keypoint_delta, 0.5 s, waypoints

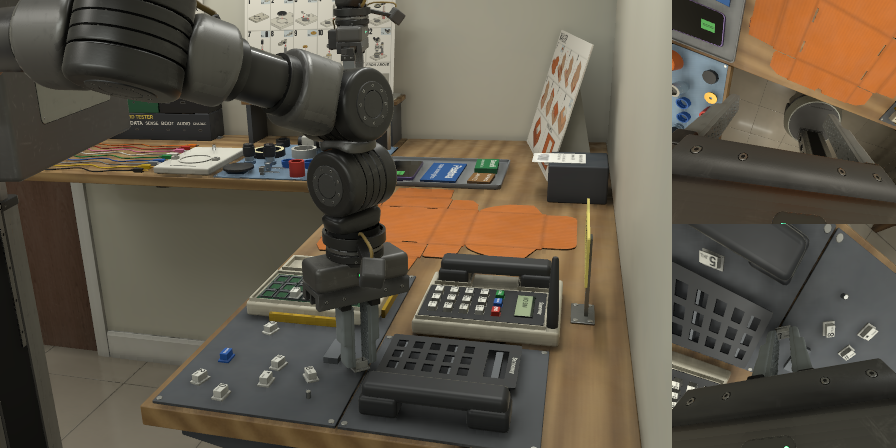R 7 415 779, 0 100 0, -91 0 -41, 15. L 26 211 1455, 0 100 0, -15 0 -99, 110. Base. Camera 1240, -1 31 95, 100 5 0

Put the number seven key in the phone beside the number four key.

R481456550491500505507500496 L500500500 B500500500
